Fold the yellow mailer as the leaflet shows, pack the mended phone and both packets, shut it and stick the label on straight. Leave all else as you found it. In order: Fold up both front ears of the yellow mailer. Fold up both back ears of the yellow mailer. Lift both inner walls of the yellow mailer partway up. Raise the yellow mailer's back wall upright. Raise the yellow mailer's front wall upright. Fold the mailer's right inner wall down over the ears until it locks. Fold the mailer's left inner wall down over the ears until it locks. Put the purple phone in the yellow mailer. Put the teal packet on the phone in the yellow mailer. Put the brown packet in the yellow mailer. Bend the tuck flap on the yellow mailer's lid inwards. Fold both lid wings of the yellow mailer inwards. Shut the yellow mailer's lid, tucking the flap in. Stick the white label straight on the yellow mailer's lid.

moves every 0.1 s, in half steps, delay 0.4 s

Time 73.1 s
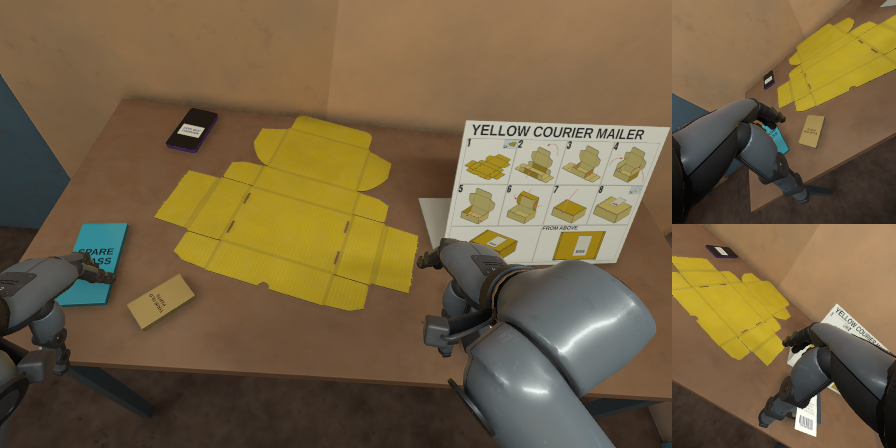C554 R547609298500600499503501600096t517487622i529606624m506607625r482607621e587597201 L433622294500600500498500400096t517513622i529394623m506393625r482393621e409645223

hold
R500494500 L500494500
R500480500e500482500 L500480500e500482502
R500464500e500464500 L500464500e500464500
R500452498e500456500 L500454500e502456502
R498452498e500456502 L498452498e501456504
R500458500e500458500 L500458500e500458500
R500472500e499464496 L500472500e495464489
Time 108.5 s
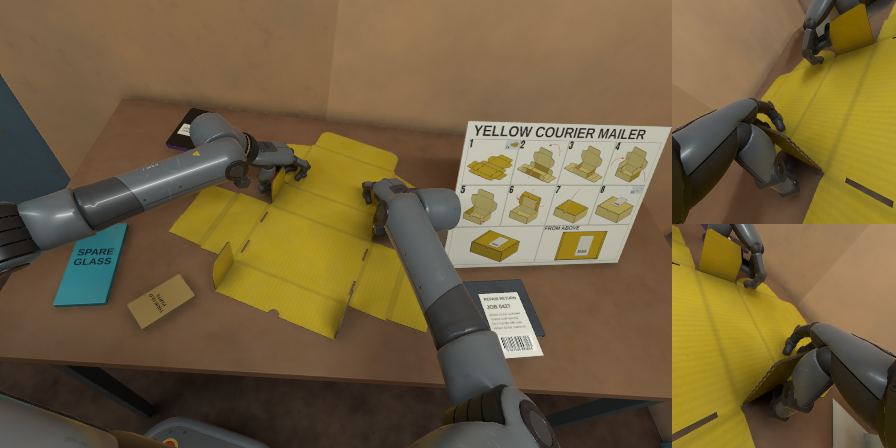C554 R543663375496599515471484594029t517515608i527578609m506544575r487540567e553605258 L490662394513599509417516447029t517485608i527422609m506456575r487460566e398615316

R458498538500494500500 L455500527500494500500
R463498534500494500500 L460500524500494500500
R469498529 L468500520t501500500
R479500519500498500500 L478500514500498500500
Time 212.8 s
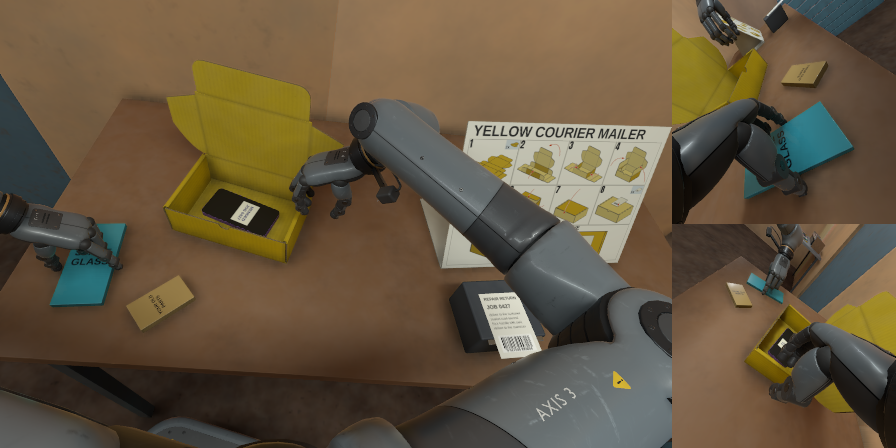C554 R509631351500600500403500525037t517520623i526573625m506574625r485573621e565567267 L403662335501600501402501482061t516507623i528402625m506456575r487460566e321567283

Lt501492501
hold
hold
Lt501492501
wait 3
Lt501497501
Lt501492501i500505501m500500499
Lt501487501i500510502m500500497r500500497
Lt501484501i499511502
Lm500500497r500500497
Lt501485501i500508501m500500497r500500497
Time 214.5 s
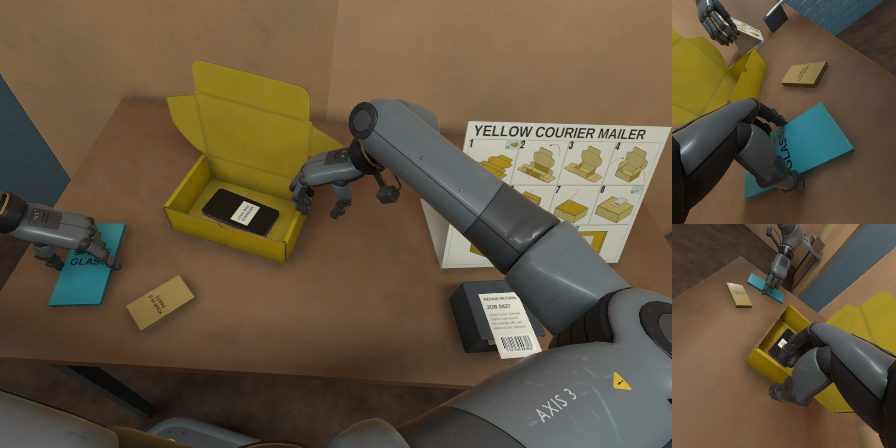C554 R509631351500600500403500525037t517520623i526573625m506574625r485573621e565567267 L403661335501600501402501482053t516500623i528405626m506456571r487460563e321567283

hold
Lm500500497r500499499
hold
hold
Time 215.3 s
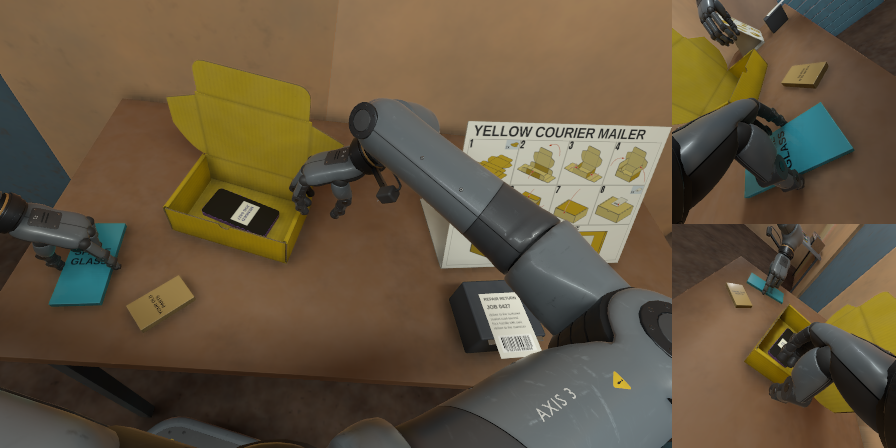C554 R509631351500600500403500525037t517520623i526573625m506574625r485573621e565567267 L403661335501600500402501482052t516499624i528405626m506456564r487459558e321567283

L500468500t502489500i499510501r500499499
L502462499
L502462499
L502466499
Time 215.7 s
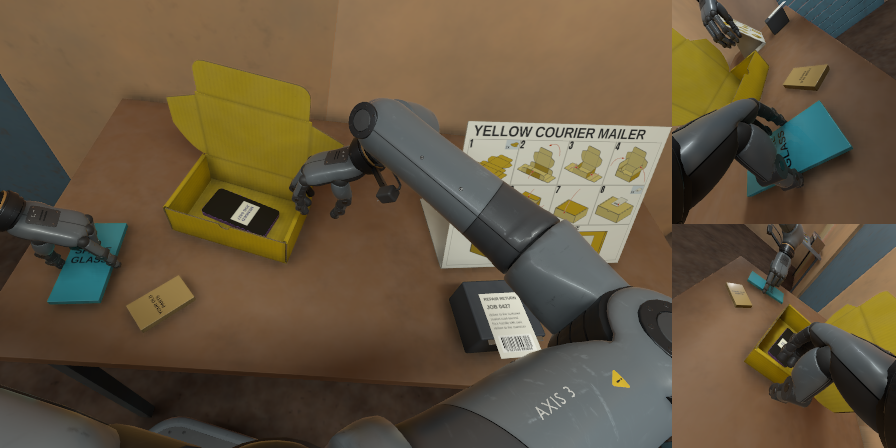C554 R509631351500600500403500525037t517520623i526573625m506574625r485573621e565567267 L403659335502600500402502482051t516497624i528404626m506455563r487458557e321565283

L500480500
hold
L500498500
hold
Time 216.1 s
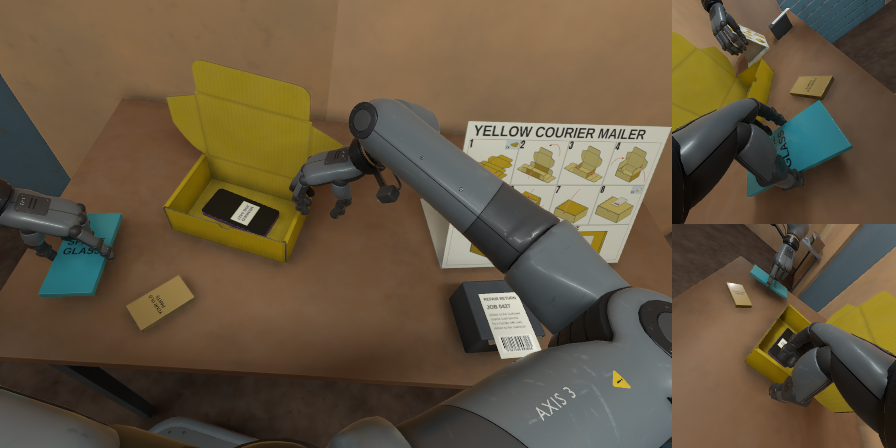C554 R509631351500600500403500525037t517520623i526573625m506574625r485573621e565567267 L403651335502600501402502482051t516497624i528404626m506455563r486457556e322555284

L504498502
L519486518496494498500
L536474538493488498500
L553464553490480497500
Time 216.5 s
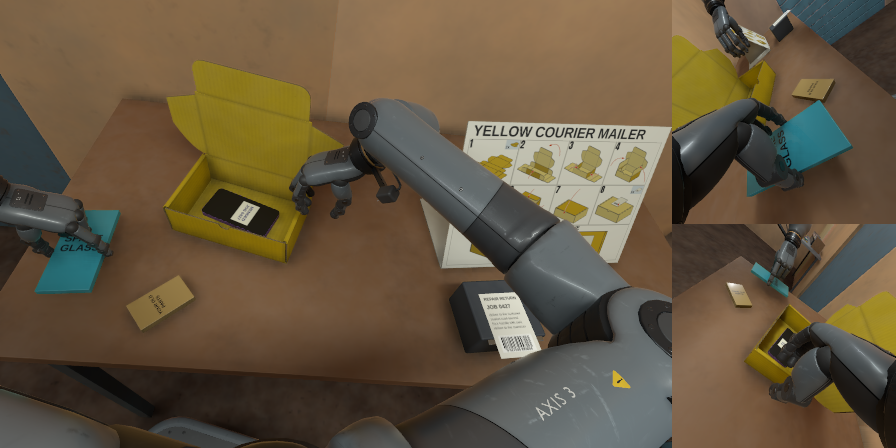C554 R509631351500600500403500525037t517520623i526573625m506574625r485573621e565567267 L403650335502600500402502482051t516497624i528404626m506455563r486457556e323550285

L566460563490474497500
L576460560493468498500
L583464553494462499500
L585470543500456503500
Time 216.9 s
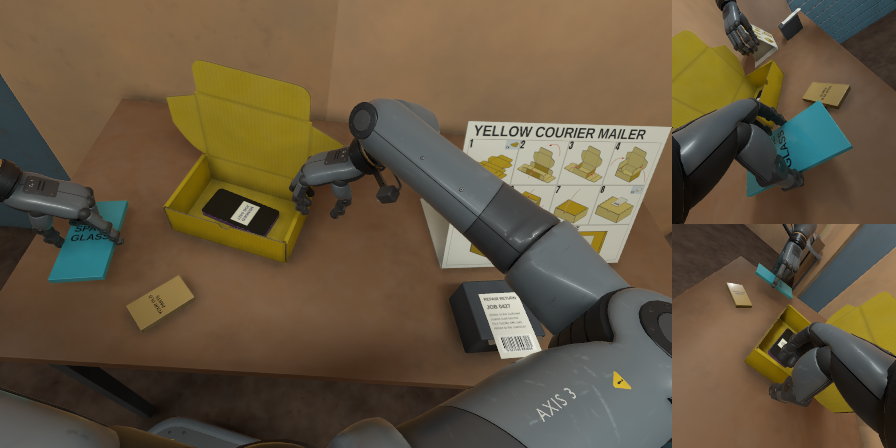C554 R509631351500600500403500525037t517520623i526573625m506574625r485573621e565567267 L409646340503600497403502475051t516497624i528404626m506455563r486457556e322558286

L591476537504452505500
L590482529505448506500
L591488527505446506500
L591492527505446506500
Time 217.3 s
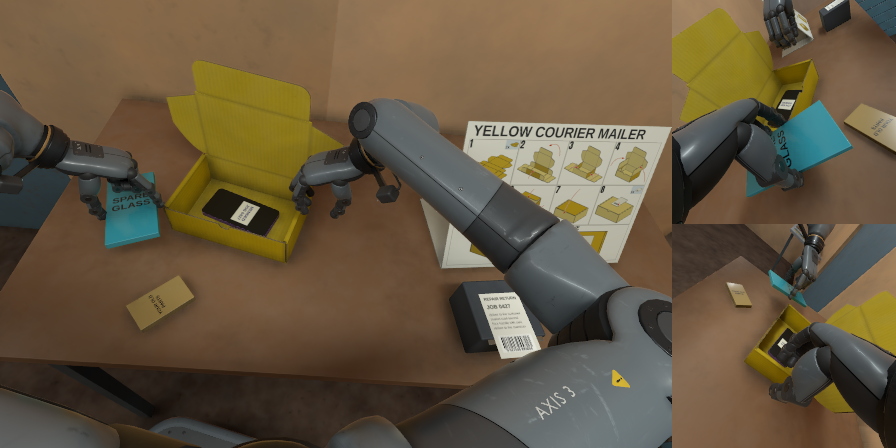C554 R509631351500600500403500525037t517520623i526573625m506574625r485573621e565567267 L426638353505600493413500451051t516497624i528404626m506455563r486457556e327577294

L592496528505446504500
L593500530504446502500
L589508531503448500500
L567538525504460499500
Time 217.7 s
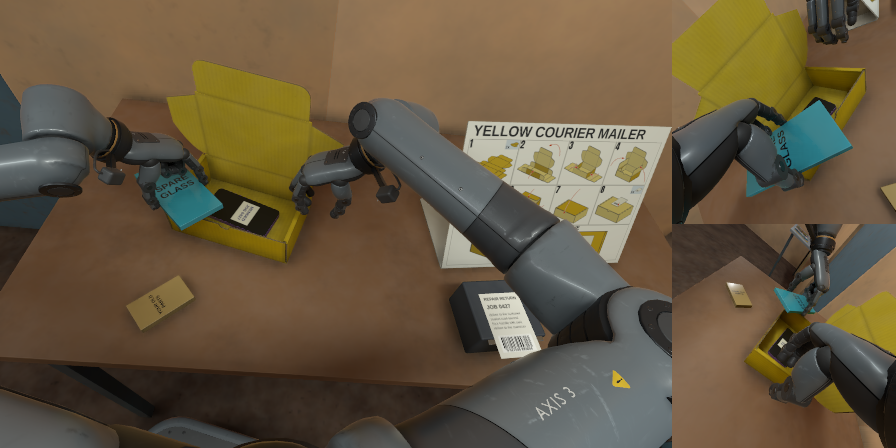C554 R509631351500600500403500525037t517520623i526573625m506574625r485573621e565567267 L446634360501600497438499421051t516497624i528404626m506455563r486457556e343597307

L539570515504476499500
L516588508503488500500
L501588502
L494568499e494512485
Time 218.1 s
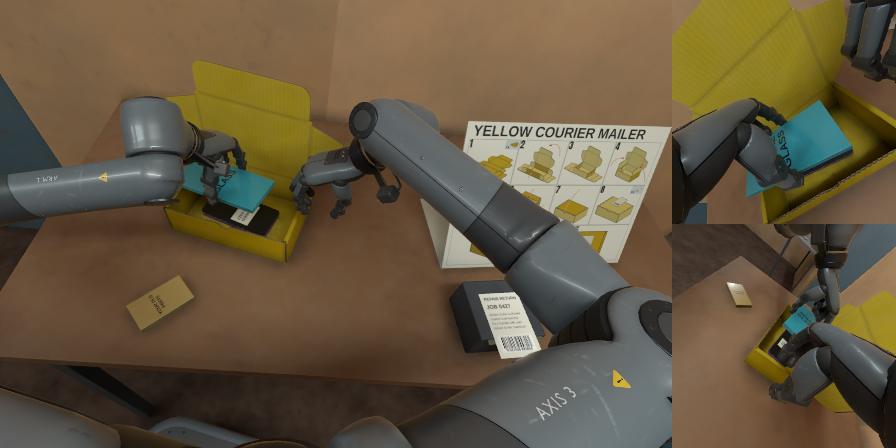C554 R510631351500600500403500525037t517520623i526573625m506574625r485573621e565567267 L466635367501600501474501404051t516497624i528404626m506455563r486457556e370607319

L496542498
L497526500
L499520498
L500510500
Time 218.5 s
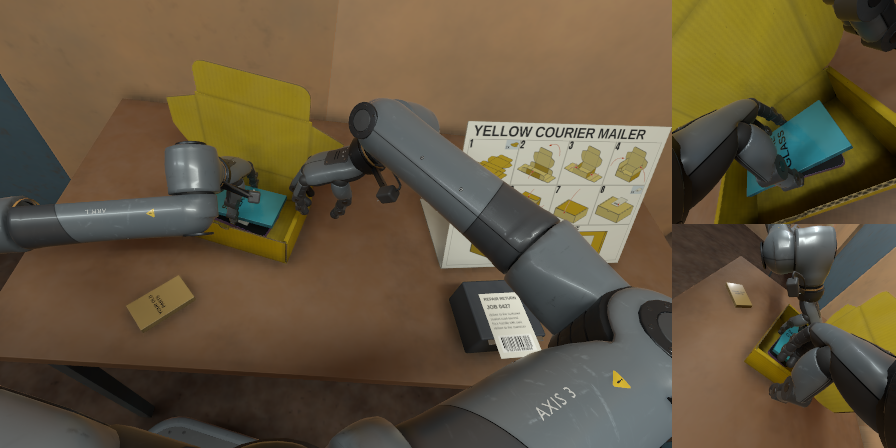C554 R509631351500600500403500525037t517520623i526573625m506574625r485573621e565567267 L469652369500600502482502402051t516497624i528404626m506455563r486457556e378613316

hold
hold
hold
L499504498
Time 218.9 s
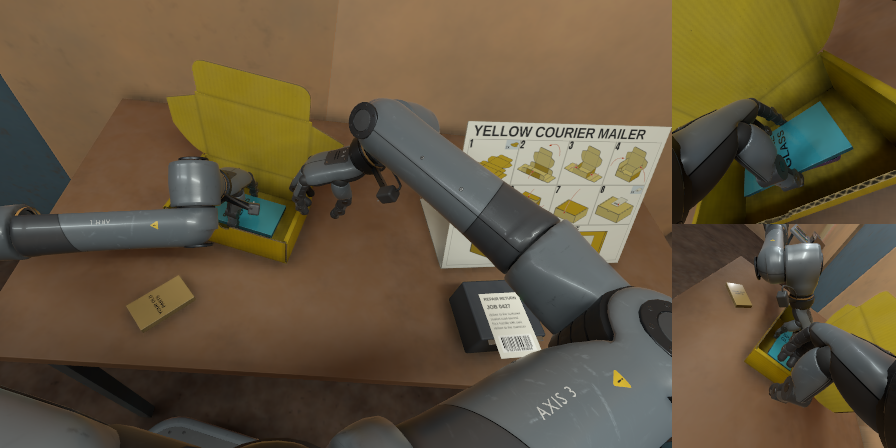C554 R509631351500600500403500525037t517520623i526573625m506574625r485573621e565567267 L469658369500600502481502402051t516497624i528404626m506455563r486457556e377614315

L499506498
Lt501490501i499511502
hold
hold
hold
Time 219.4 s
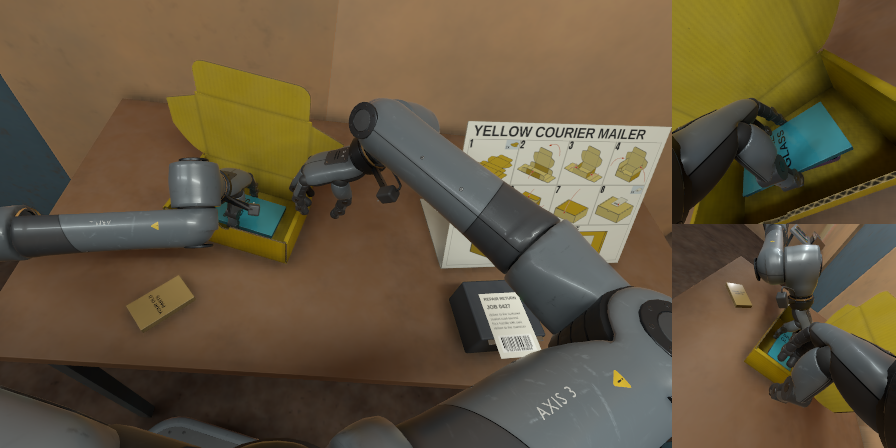C554 R509631351500600500403500525037t517520623i526573625m506574625r485573621e565567267 L469658369500600502481503402051t516497624i528403626m506455563r486457556e377614315

L499506498t501493500i499509501
Lt500497500i500503500
Lt500501500i500499500
Li500499500
L500502500t500502500i500499500
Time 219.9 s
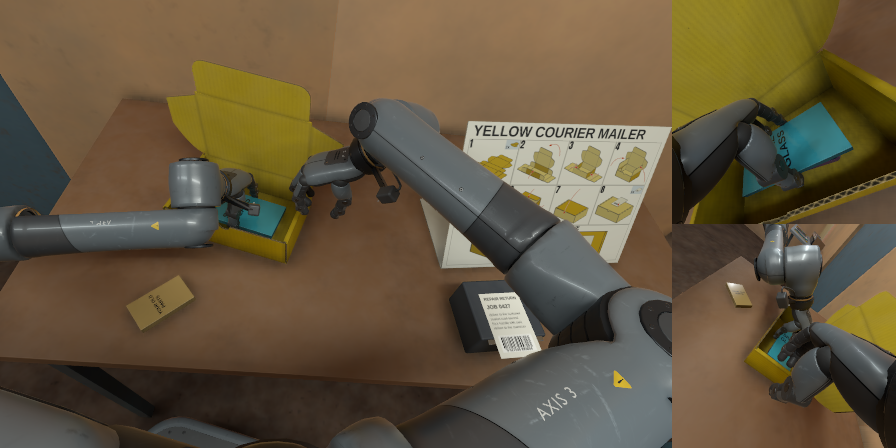C554 R509631351500600500403500525037t517520623i526573625m506574625r485573621e565567267 L469658369501600502481502402051t516497624i528404626m506455563r486457556e377614315

Lt500502500i500499500
Lt500504500i500497499
hold
Lt500503501m500500501r500500501
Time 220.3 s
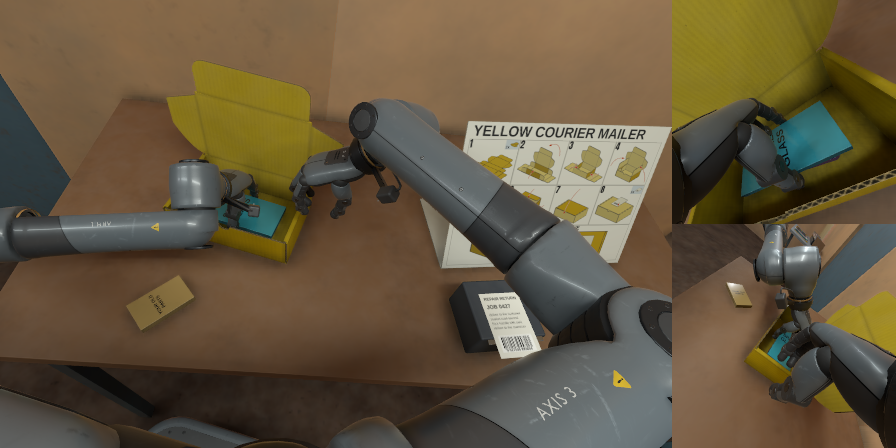C554 R509631351500600500403500525037t517520623i526573625m506574625r485573621e565567267 L469659369500600502481502402055t516499624i528401625m506455563r486457556e377614315

Lt501506500i500499500m500501506r500501505
Lm500500506
Li500501501m500500506r500501505
Lm500500506r500501505
L500496500t500501500r500501505
L500486500m500500503
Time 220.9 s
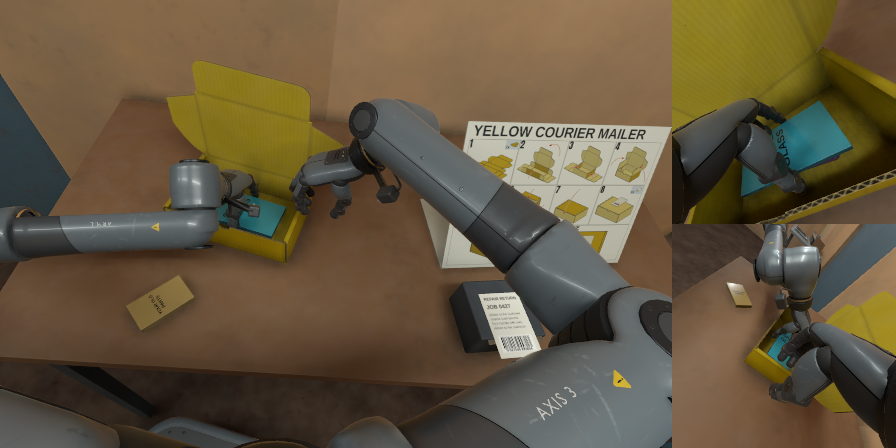C554 R509631351500600500403500525037t517520623i526573625m506574625r485573621e565567267 L469659369500600502481502402063t516506624i529398624m506456565r487458558e377614315

L500448500
L499412498500502500500m500500501e496478521
L496400495500508500500e491472524
L494408489500514500500e486474521
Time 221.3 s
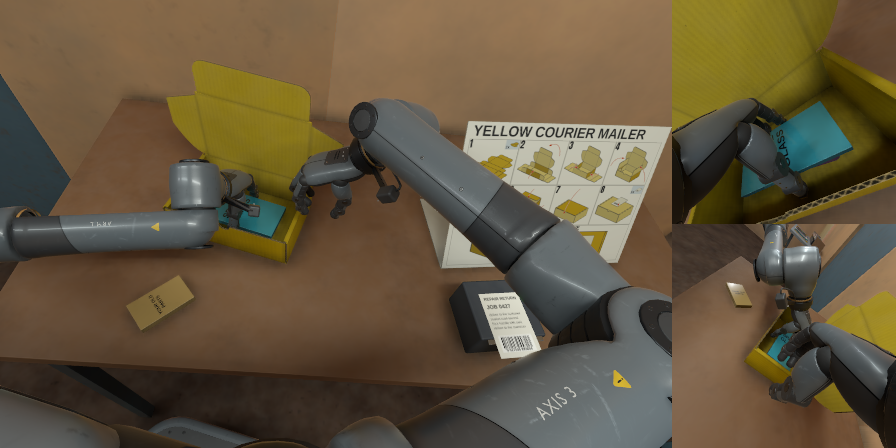C554 R509631351500600500403500525037t517520623i526573625m506574625r485573621e565567267 L469658369500600502481502402064t517509623i528400625m506456573r487459565e377614315

L488446474498530501500r500500501
L479484463498548501500
L476502458500554500500
L476504458500556500500
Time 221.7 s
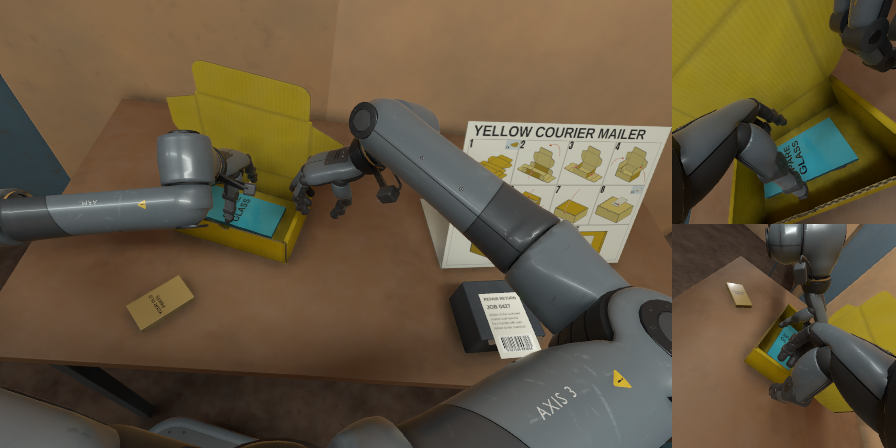C554 R509631351500600500403500525037t517520623i526573625m506574625r485573621e565567267 L469642368501600503479503402064t517509623i528400625m506456575r487459566e376610318

L477504460500556500500
L479502459499554498500
L477504460498554497500
L475504461499554496500e446454488
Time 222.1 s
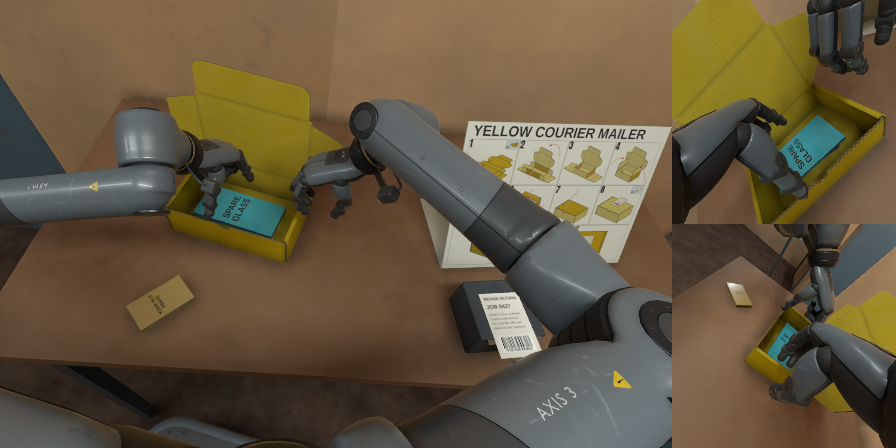C554 R510631351500600500403500525037t517520623i526573625m506574625r485573621e565567267 L466636362501600502454502411064t517509623i528400625m506456575r487459567e365607317

L475502461499554496500
L475502461498554497500
L476504458499554498500
L475506457499554498500
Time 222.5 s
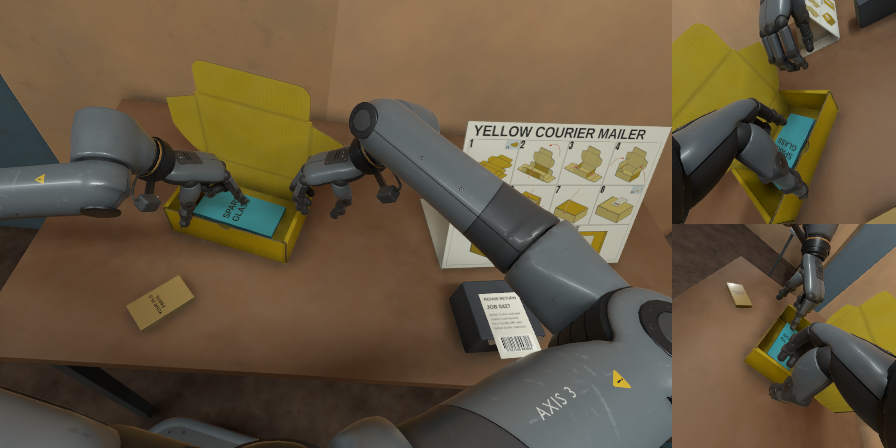C554 R509631351500600500403500525037t517520623i526573625m506574625r485573621e565567267 L460637352502600501418502442064t517509623i528400625m506456575r487459567e352600314

L475506454499556498500
L477504453500556500500
L475506451501554502500
L474506452501554502500
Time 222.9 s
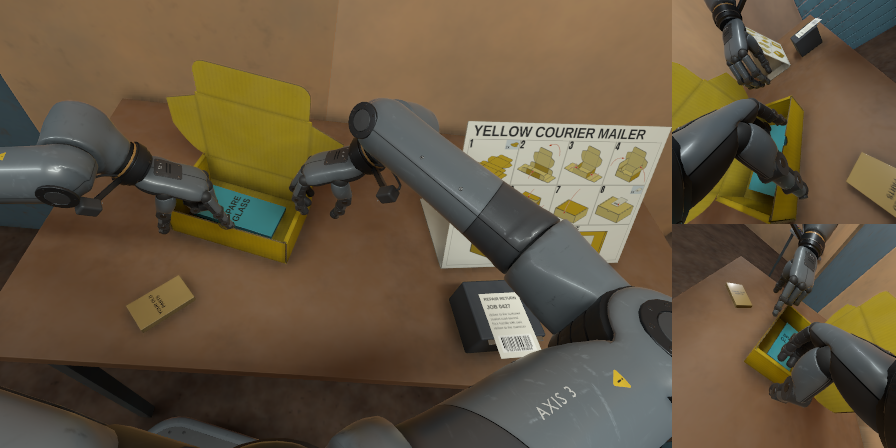C554 R509631351500600500403500525037t517520623i526573625m506574625r485573621e565567267 L455637344504600499403504476064t517509623i528400625m506456575r487459567e343590312

L474506449502556503500
L474510449502554503500
L475524451501550502500
L479542456501544502500
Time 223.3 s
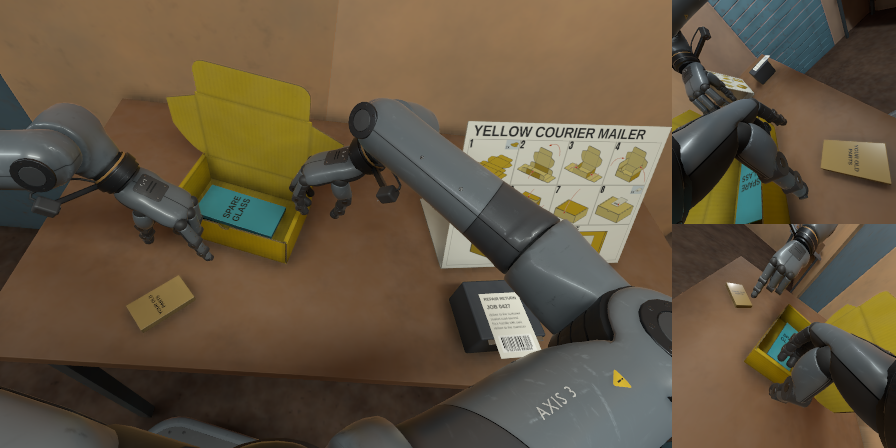C554 R509631351500600500403500525037t517520623i526573625m506574625r485573621e565567267 L449639332504600498403504523064t517509623i528400625m506456575r487459567e340583312

L487558472501528502500
L496562491
L500540500
L500512500
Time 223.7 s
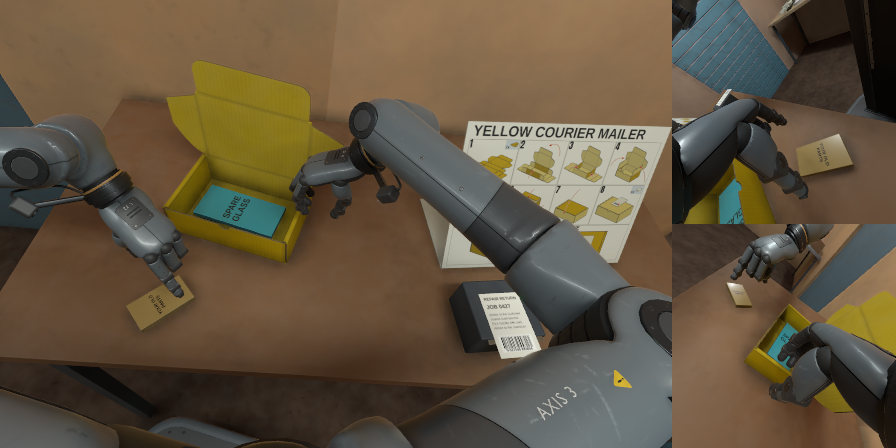C554 R509631351500600500403500525037t517520623i526573625m506574625r485573621e565567267 L443642321502600499420503560064t517509623i528400625m506456575r487459567e340582313

hold
hold
hold
hold
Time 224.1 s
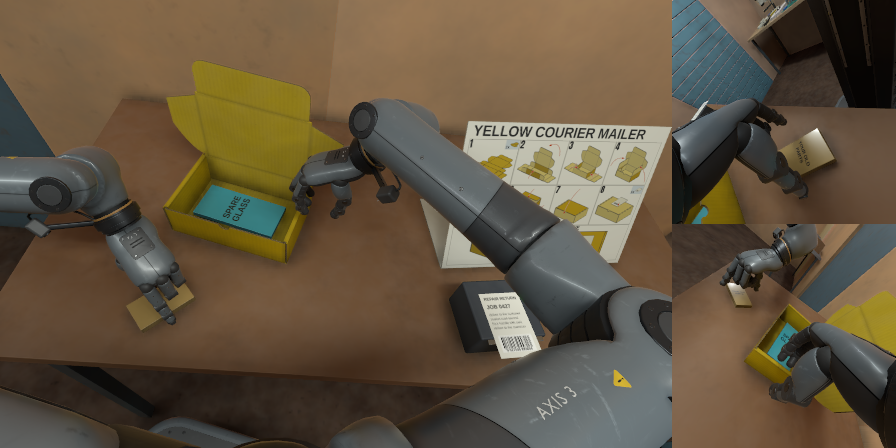C554 R509631351500600500403500525037t517520623i526573625m506574625r485573621e565567267 L441653317502600499428502569064t517509623i528400625m506456575r487459567e342588312

L496518505t500493501i500504500
L494534509i499509500
L496534508i499508499
L496528505t500497499
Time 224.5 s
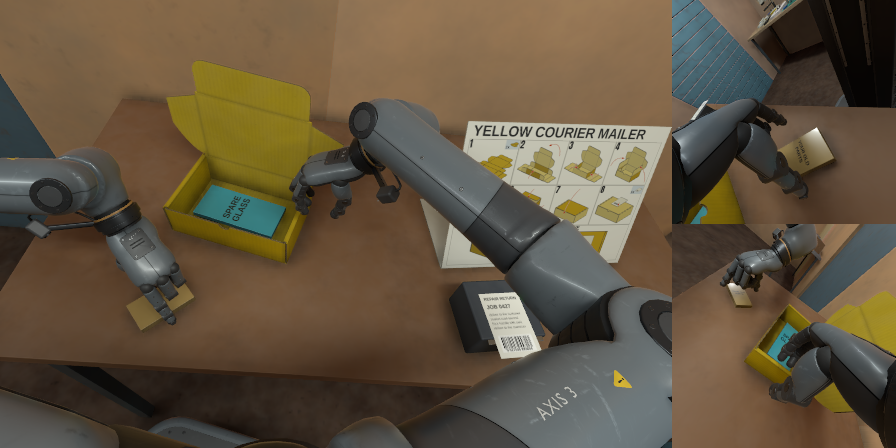C554 R509631351500600500403500525037t517520623i526573625m506574625r485573621e565567267 L441653317502600499428502569064t517509623i528400625m506456575r487459567e342588312

L497522502t500497500i500498499
L500518500t500497500i500500499
Li500503500
Lt500493501i500508501m500500498r500500498
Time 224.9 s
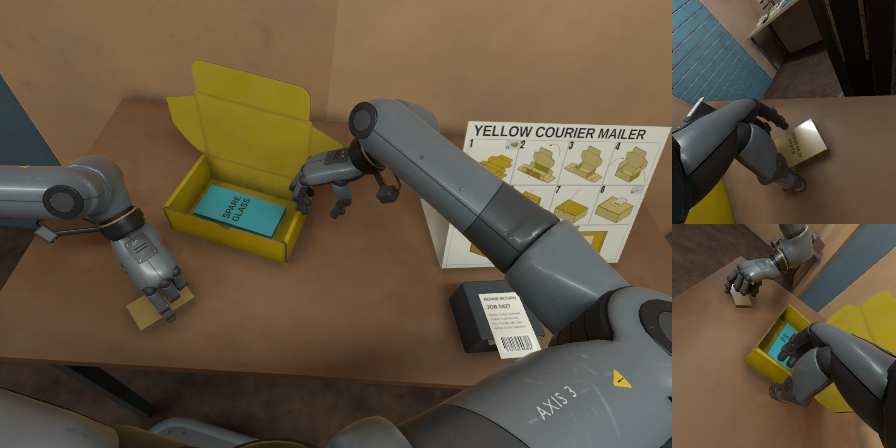C554 R509631351500600500403500525037t517520623i526573625m506574625r485573621e565567267 L440659319502600498428502569052t517502624i527410626m506456575r487459567e343590312

L498508501t500487501i499511501m500500497r500500497
Lt500486501i499511500m500500497r500500497
Li499511499m500500497r500500497
L500504500t500487500m500500497r500500497
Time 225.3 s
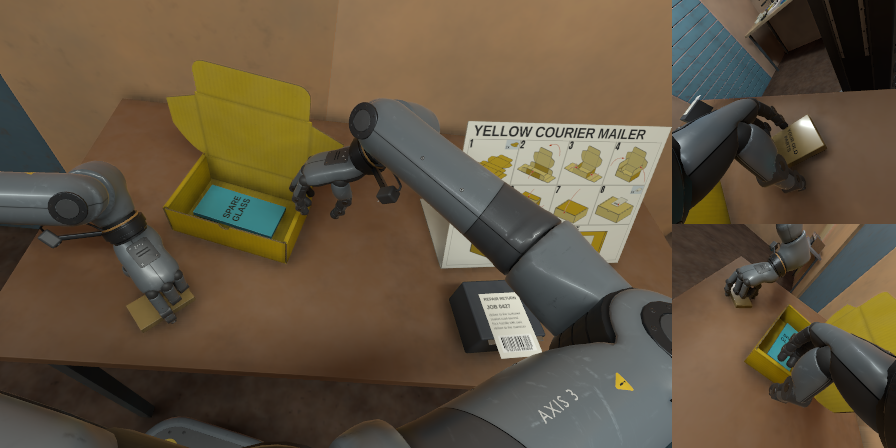C554 R509631351500600500403500525037t517520623i526573625m506574625r485573621e565567267 L440661319501600500428501569051t517501624i527412625m506456575r487459567e343591311

L502500499t500485500i499508499m500500497r500500497
Lt501485499i500507499m500500497r500500497
Lt501487499i499509499m500500497r500500497
Li499510499m500500497
